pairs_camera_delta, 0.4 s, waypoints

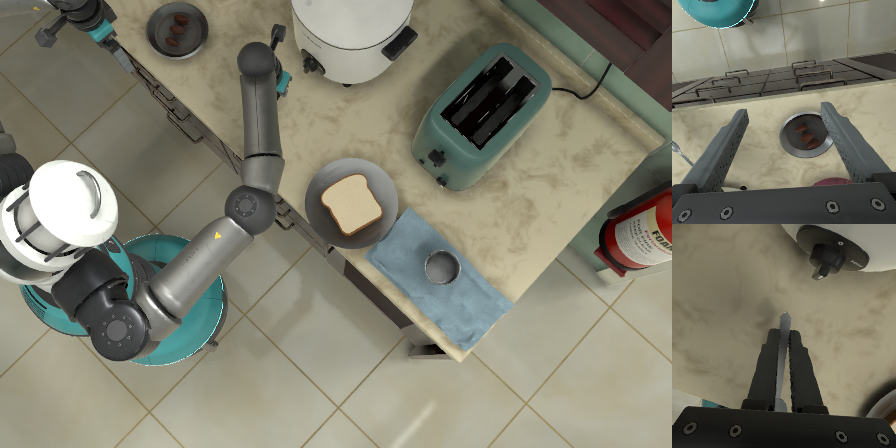R -121 -287 1415, 9 2 100, 91 41 -9, 10. L -435 -336 1290, -1 20 98, -69 -71 14, 80. Camera 2188, 1 -20 -98

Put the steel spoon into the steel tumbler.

R: position x=+91 y=+83 z=-91 rotation rx=+18.1 ry=+9.4 rz=+2.5 grip=-10 | L: position x=+0 y=+0 z=+0
